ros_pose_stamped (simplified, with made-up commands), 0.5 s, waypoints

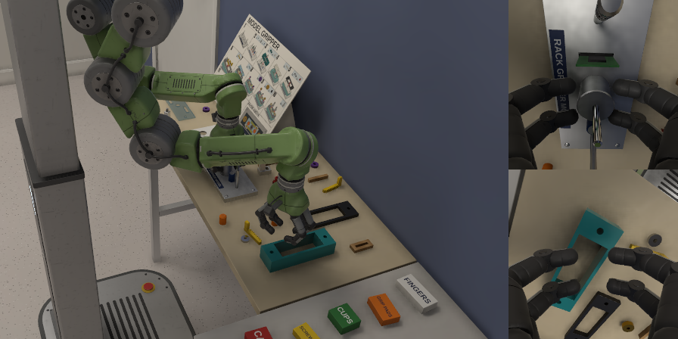R 342 -368 85, 0 0 -100, -51 86 0, 28, tips 18 -21 131, 18 22 131, -18 22 131, -18 -22 131. L 345 -19 33, 1 0 -100, 100 0 1, 34, tips 19 25 130, 18 -24 131, -18 -23 130, -18 24 131. Base. Camera -224 -1238 1050, 38 70 -60, 90 -42 8
right_pose: {position: {x: 0.3419, y: -0.3685, z: 0.0849}, orientation: {x: 0.262, y: -0.965, z: -0.001, w: 0.001}}
right_gripper: {position: 0.0275}
right_thumb: {thumb_x: 0.0184, thumb_y: -0.0215, thumb_z: 0.1307}
right_index: {index_x: 0.0184, index_y: 0.0220, index_z: 0.1307}
right_middle: {middle_x: -0.0184, middle_y: 0.0215, middle_z: 0.1307}
right_ring: {ring_x: -0.0184, ring_y: -0.0221, ring_z: 0.1307}
left_pose: {position: {x: 0.3446, y: -0.0187, z: 0.0326}, orientation: {x: 0.705, y: 0.709, z: 0.006, w: 0.003}}
left_gripper: {position: 0.0338}
left_thumb: {thumb_x: 0.0186, thumb_y: 0.0255, thumb_z: 0.1302}
left_index: {index_x: 0.0184, index_y: -0.0243, index_z: 0.1309}
left_middle: {middle_x: -0.0184, middle_y: -0.0231, middle_z: 0.1302}
left_ring: {ring_x: -0.0184, ring_y: 0.0242, ring_z: 0.1313}
base: {forward: 0.0000, left: 0.0000, turn_left: 0.000}

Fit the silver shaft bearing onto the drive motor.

right_pose: {position: {x: 0.3417, y: -0.3691, z: 0.0847}, orientation: {x: 0.268, y: -0.964, z: -0.002, w: 0.001}}
right_gripper: {position: 0.0265}
right_thumb: {thumb_x: 0.0184, thumb_y: -0.0215, thumb_z: 0.1302}
right_index: {index_x: 0.0184, index_y: 0.0217, index_z: 0.1301}
right_middle: {middle_x: -0.0184, middle_y: 0.0213, middle_z: 0.1307}
right_ring: {ring_x: -0.0184, ring_y: -0.0223, ring_z: 0.1308}
left_pose: {position: {x: 0.3367, y: -0.0592, z: 0.1126}, orientation: {x: 0.852, y: 0.523, z: 0.008, w: 0.002}}
left_gripper: {position: 0.0232}
left_thumb: {thumb_x: 0.0186, thumb_y: 0.0187, thumb_z: 0.1296}
left_index: {index_x: 0.0184, index_y: -0.0182, index_z: 0.1287}
left_middle: {middle_x: -0.0184, middle_y: -0.0187, middle_z: 0.1292}
left_ring: {ring_x: -0.0184, ring_y: 0.0182, ring_z: 0.1286}
base: {forward: 0.0002, left: -0.0002, turn_left: 0.000}
